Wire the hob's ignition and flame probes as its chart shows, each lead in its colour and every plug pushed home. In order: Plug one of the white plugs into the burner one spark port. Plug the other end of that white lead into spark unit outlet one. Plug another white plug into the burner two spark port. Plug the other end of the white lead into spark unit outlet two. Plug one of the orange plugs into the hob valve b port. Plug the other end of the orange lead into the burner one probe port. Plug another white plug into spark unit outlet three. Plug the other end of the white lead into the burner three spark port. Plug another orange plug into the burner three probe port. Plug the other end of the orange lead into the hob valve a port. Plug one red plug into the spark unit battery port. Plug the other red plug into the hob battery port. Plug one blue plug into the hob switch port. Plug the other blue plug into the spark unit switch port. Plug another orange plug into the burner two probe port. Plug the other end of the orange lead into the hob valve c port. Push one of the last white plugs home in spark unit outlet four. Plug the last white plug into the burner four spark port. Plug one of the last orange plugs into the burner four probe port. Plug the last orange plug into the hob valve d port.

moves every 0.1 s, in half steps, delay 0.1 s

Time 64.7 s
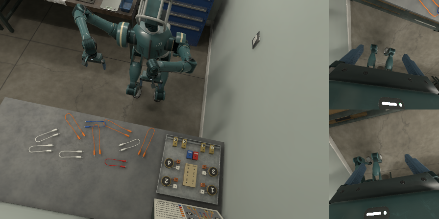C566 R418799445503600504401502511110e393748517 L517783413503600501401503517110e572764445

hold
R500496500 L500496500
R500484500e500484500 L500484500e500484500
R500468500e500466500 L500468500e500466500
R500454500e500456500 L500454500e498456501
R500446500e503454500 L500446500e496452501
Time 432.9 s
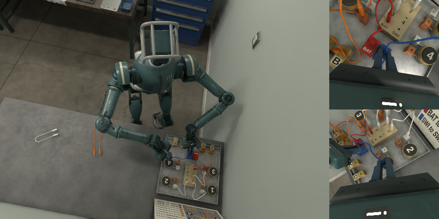C566 R555824302552581475454502411011e449780341 L593843320517583446402506479011e635778396

L500500500500500500512
hold
hold
hold
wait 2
L498494507
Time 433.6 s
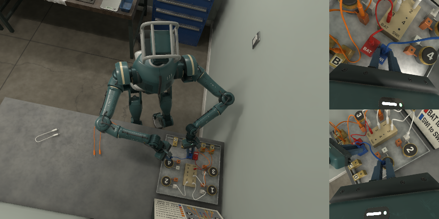C566 R555824302552581475454502411011e449780341 L593843321517583446402506479023e635779396

L496486514
R502498499 L496476520
R503498497 L493468522
R507496496 L493458522
R510496494 L494448521500500500505
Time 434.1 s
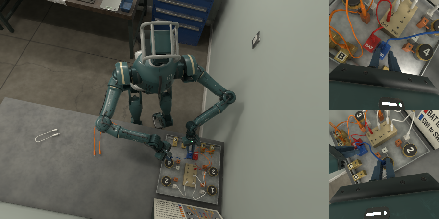C566 R555824301552582475454502411011e450780341 L592838325517583446402506480023e637776398

R515494493 L494444518503500500500e507466505
R518494490 L495444512506500500500
R522494489 L498442510507502502500
R525494489 L498442510510502502500
R531494490 L497442508510502502500
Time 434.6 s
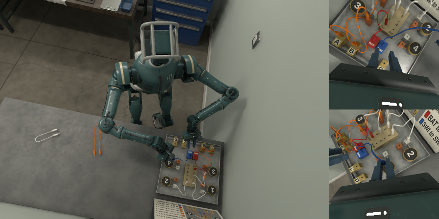C566 R559823299552582475454502411011e455779340 L590823329515584449402506480028e639769400

R532496488 L494442508510504502500
R536498487 L495442510510504502503
R542498485 L496440511510502502500
R549500484 L494442511511502501500e493466498
R555502484 L494446511513504502496
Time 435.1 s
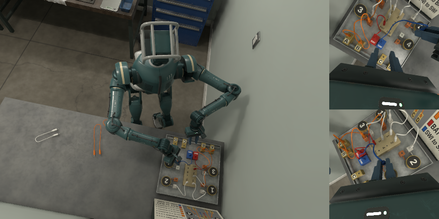C566 R569822296552582475454503411011e465779339 L589806331512589456402506484031e639761401

R558502484 L492448509511504504500
R561504485 L491452511510504502500
R556508486e567494514 L492458509511504501500
R553514488 L492464507508504501500
R539530496 L495478504504502502500
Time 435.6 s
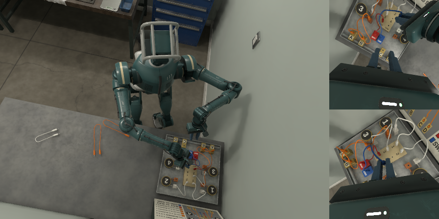C566 R585823291552582475454503411011e484779342 L587792334509594466401505488027e636754400

R522548507 L498492501
R508558509
R502558506
R498554504
R494546502
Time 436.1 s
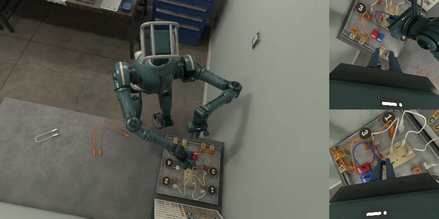C566 R591836292552581475454502412011e491785345 L587789334508594468401505489027e636753399

R493532501
R493522501
hold
R500504500
hold
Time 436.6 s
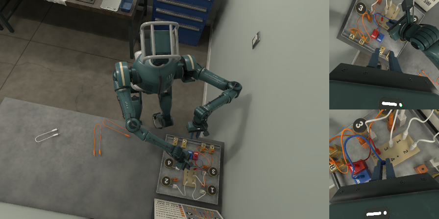C566 R589844292552581475454502411011e490789345 L587789334508594468401505489027e636753399

R501500502
hold
R500502500
R500504500
hold
hold
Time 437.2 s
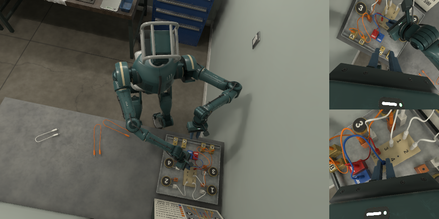C566 R590844293552581475454502411011e490790346 L587789334508594468401505489027e636753399

hold
R500504500
R500510500
R500512500
R500512500
R498516501
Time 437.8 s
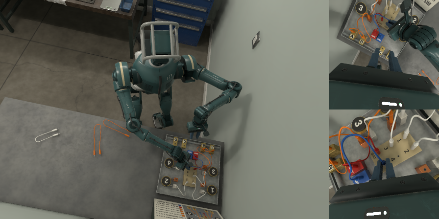C566 R590846292553581474454502411011e491791346 L587789334508594468401505489027e636753399

R498516501
R498516501
R498518501
R498520501
R498518501
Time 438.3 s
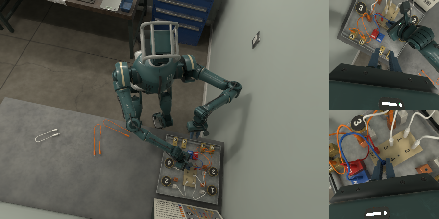C566 R590848292553581474454502411011e491792346 L587789334508594467401505489027e636753399

R498516501
R498518501
R498522501
hold
R498524501
hold
R498526501
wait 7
R498516501
R498508501
R498506501
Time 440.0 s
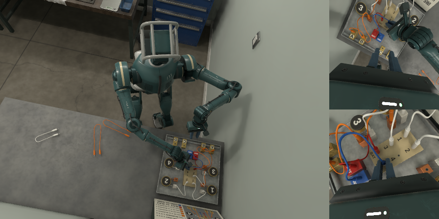C566 R590848292553581474454502411011e491792347 L587789335508594467401505489027e636753399

hold
hold
hold
R498502501
R498500501
hold
hold
hold
hold
hold
R498498501
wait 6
R498498501501500502515
R498498501501500502512
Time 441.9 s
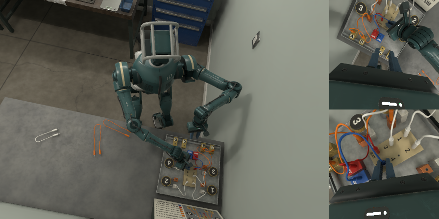C566 R590848292552581475454502411011e491792347 L587789334508594468401505489027e636753399

hold
hold
hold
hold
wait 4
R494490505
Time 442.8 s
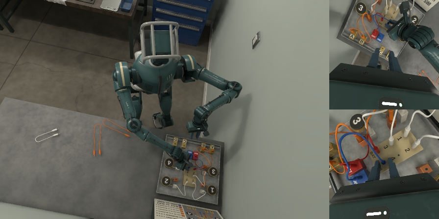C566 R590848293552582475454502411023e491792347 L587789334508594468401505489027e636753399

R487478509
R475464514
R467454517500498500505
R459442517
R452434515501496502500
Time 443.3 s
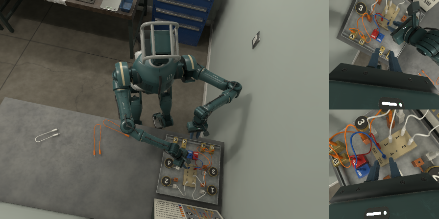C566 R584839296552582475454502411028e483789343 L587789334508594468401505489027e636753399

R445434513501494504500e439462484
R438440511502490506500
R430450510504486507500
R421460510506480510503
R417468511506476513500
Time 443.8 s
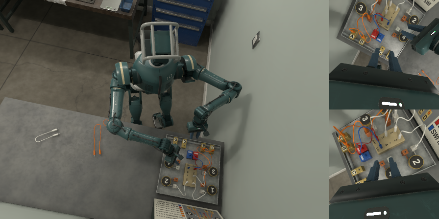C566 R566823300550585481462502408028e465780339 L587789334508594468401505489027e636753400

R415472512506472516500
R415476512504470517496e449476505
R420480511504470517500
R421486510504470517500
R424490510503470519500
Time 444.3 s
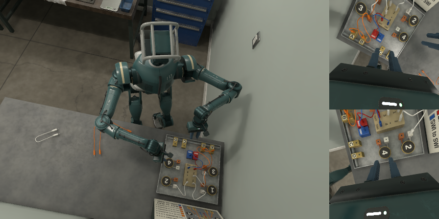C566 R544817304540592496487502401027e450775340 L587789334508594467401505489027e636753399

R427494510501470520500
R430494510500472518500
R428498509500472518500e470484508
R428502509499472520500
R433504508497472518500
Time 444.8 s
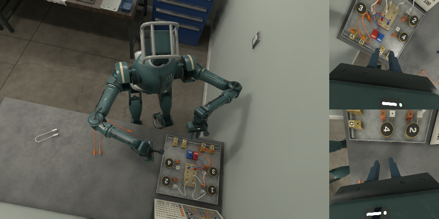C566 R523816307523597505514502401027e442772342 L587789334508594467401505489027e636753399

R436506508496472520500
R436508505496472520500
R439508505493472519500
R440510507493474519500
R440510507493474519500
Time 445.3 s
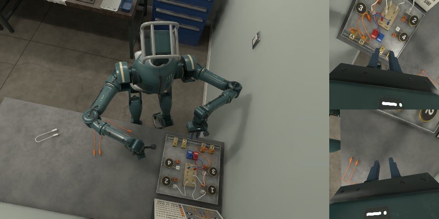C566 R505818309504600503540501408027e434770345 L587789334508594468401505489027e636753399

R443510507492474518500e471490515
R444510506489474518500
R446508504489474518500
R449510505487474516500
R450510503487474516500
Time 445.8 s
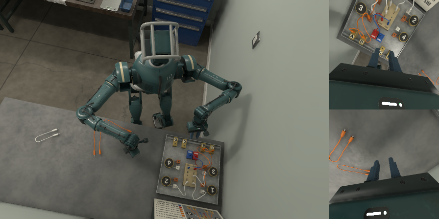C566 R488821311487599492561502421027e426768349 L587789334508594468401505489027e636753399

R449512505486474515500
R450512503486474515500
R451512505485474513500
R452512502485474513500
R452512502484474512500
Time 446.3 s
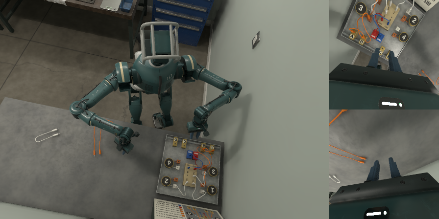C566 R474825312478594474579501439027e415769356 L587789334508594468401505489027e636753399

R453512504482474510500
R453512504482474510500
R453512504482474510500
R454514505481474509500
R454514505481474509500
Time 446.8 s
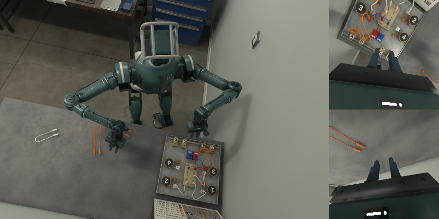C566 R460828312479586453592501460027e403771369 L587789334508594468401505489027e636753399

R457514505481474506500
R457516505480474504500
R457518505480474504500
R460520506480474504500
R461522507479474503500
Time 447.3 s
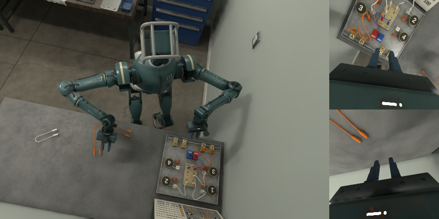C566 R448832312489574433599501484027e392773389 L587789334508594468401505489027e636753399

R463526506480474501500
R466532503480474499500
R469542500480474499500
R473552502482476497500
R479560503487480498500
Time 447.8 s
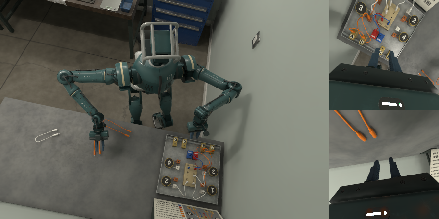C566 R439841313507559420600501509027e387771407 L587789334508594468401505489027e636753399

R486558502492484499500
R493546501494490500500
R496532501496494498500
R498516501
hold
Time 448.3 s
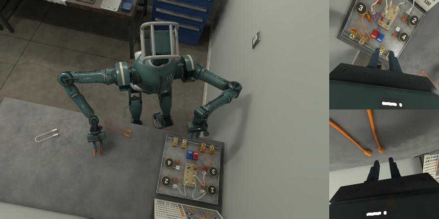C566 R437854313517554417598500520027e387772407 L587789334508594468401505489027e636753399

hold
hold
R499504498
R499508498
R499514498498500501500
R499518498
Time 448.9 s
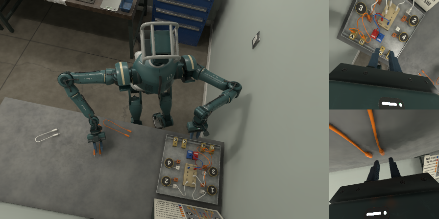C566 R437855313517554417598500520027e387773406 L587789334508594468401505489027e636753399

R498520501
R498520501
R500518500
R500512500e503496485
hold
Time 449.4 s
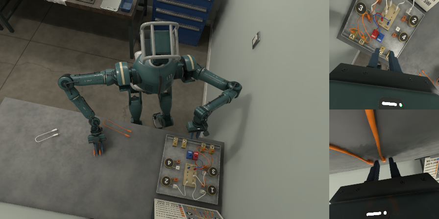C566 R436860313517553417598501520027e388774402 L587789334508594468401505489027e636753399

hold
R500502500
hold
hold
R500500500501500502473
hold
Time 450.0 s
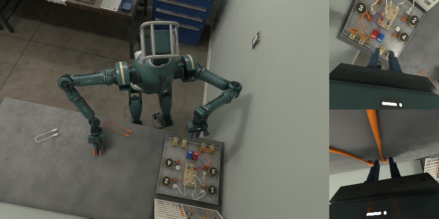C566 R436861313516553417598501520027e388773401 L587789334508594468401505489027e636752399

hold
hold
hold
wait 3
R500490500 L496500501
R500480500499500498500 L490500501
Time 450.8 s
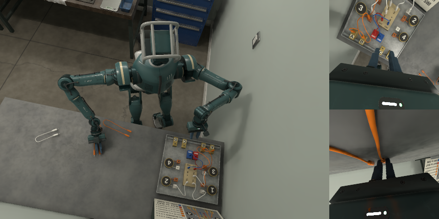C566 R436861313516554417598501520010e388773401 L587789334508594468401505489027e636752399

R500468500 L484500500499502498500
R500458500 L480502499499504498500
R501446502499500498500 L473502499499504498500
R500438500496500498500 L467504499499504498505
R502434499 L465504499497506500500
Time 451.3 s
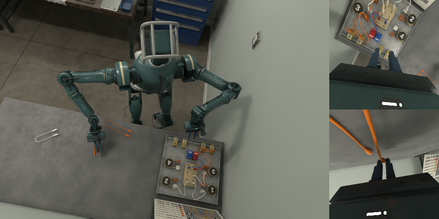C566 R436851313517553417598500520010e387771408 L582790334508594467401506491027e634752397

R506436498496502498500 L463506497497506500500
R510436494494502500500 L462508496497506500497e480494483
R515436493493502498500 L459508496497508500500
R519438491493502498500 L461508494497508500500
R525438489493502498500 L459508493496508501500
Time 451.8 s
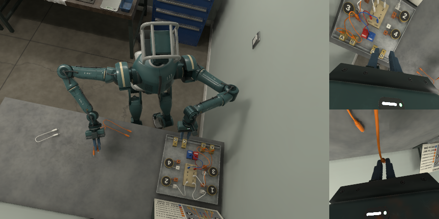C566 R439833312516549414598500519010e387766415 L572792333507593464400506497029e629751392

R528440489492502499500 L459510493496508501500
R531440490492502499500 L459510493494508500500
R531442490490502498500 L461512491494508500500
R531444487490502498500 L462512493496508501504
R531442487490502498500 L461512494497506500500
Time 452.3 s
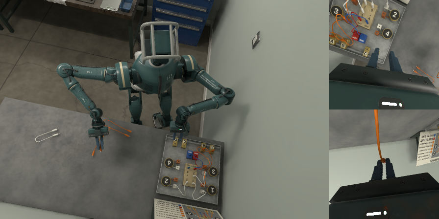C566 R446816309515542411599500517010e387765414 L560794331504591459400506504029e623752386

R534444487490502498500 L459512493496506501500e474498482
R532444488492502499500 L459512493496508501500
R532442488492502499500 L461514494496508501500
R531442487492502497500 L461514497496508501500
R529442485492502497500 L459514498497508500500
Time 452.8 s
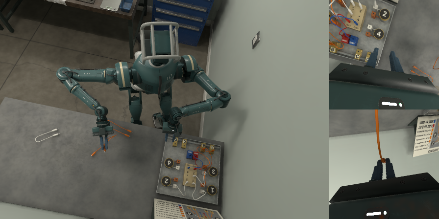C566 R455800305514534407599500514010e387767407 L550798329501590456401506511033e616753381

R528440489492502499500 L459514498497506500503
R526440491492502499500 L458514497496506501500
R526440491492502499500 L459514498496508501497
R525440489492502499500 L459516498496508501500
R525440489490502498500 L459516498496506501500
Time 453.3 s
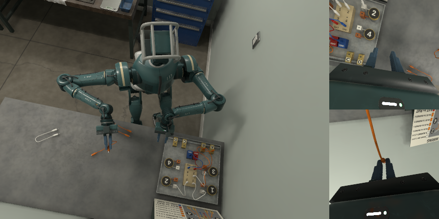C566 R463783302512527404599500513010e389770397 L538802328497588453402506517031e608755376

R525440489490502498500 L459516498497506500500e470502486
R525440489492502499500e519496452 L457518500497508500500
R525438489492502499500 L457518500496508501500
R526440491492502499500 L457520500496506501504
R526440491492502499500e525492449 L457520500497506503500e481510493
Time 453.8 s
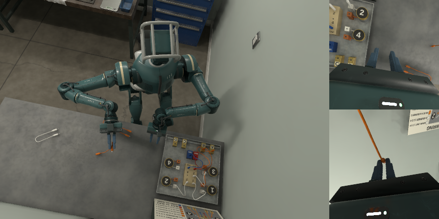C566 R470765299511519402599499511010e394770384 L526807327494587450403507524031e600756372

R526440491490504498500 L456518501497506503500
R528438492490504498500 L456520501497506500497
R526440491492502499500 L456522501497506500500
R526440491492502499500 L457522502496506501500
R525442492492502499500 L457522502496506501500
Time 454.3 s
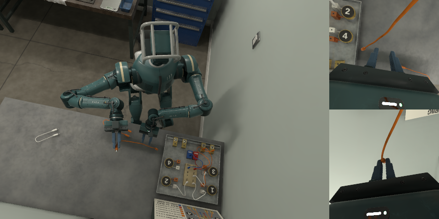C566 R477748296508511401600499508010e402767370 L514813327490585448405507529032e590760369

R526440493492502499500 L456522501498508501500
R526438491492502499500 L454524502498508501500
R526440491492502499500 L456524501496506501500
R522448492492502499500 L462522501496504501500
R516456494493502498500 L467518502498504501500
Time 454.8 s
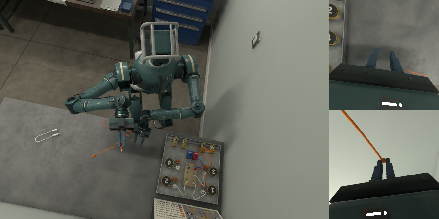C566 R484731293506503400600499506010e412762360 L502819327486583447406507535032e580764367

R513468494494502500500 L476512502498504501500
R510478497 L484508503
R504488499 L493506501
R501496502499500498500
R500500500 L500500500
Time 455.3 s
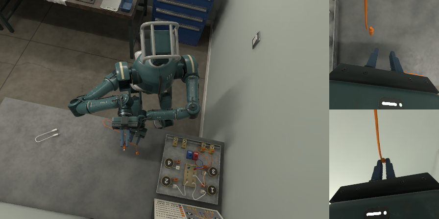C566 R487723292505499400600499505010e418758356 L496823328485583446407507537032e575767367

hold
hold
hold
hold
hold
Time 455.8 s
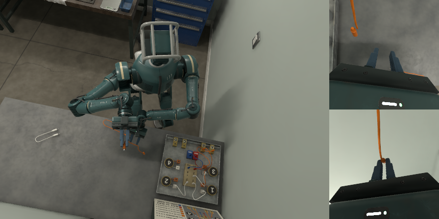C566 R487723292505499400600499505010e418758356 L496823328485583446407507537032e575767367

hold
hold
hold
hold
hold
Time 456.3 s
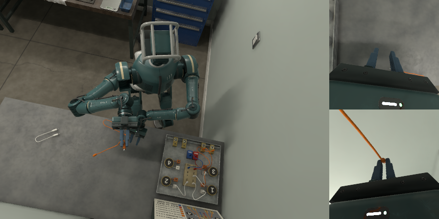C566 R487723292505499400600499505010e418758356 L496823328485583446407507537032e575767367

hold
hold
hold
hold
hold
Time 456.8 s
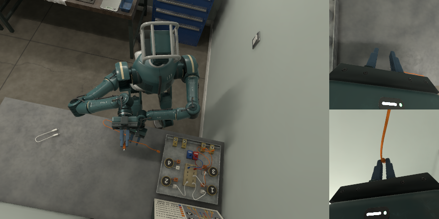C566 R487723292505499400600499505010e417758356 L496823328485583446407507537032e575767367

hold
hold
hold
hold
hold
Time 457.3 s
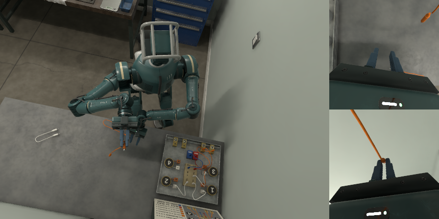C566 R487723292505499400600499505010e418758356 L496823328485583446407507537032e575767367

hold
hold
hold
hold
hold
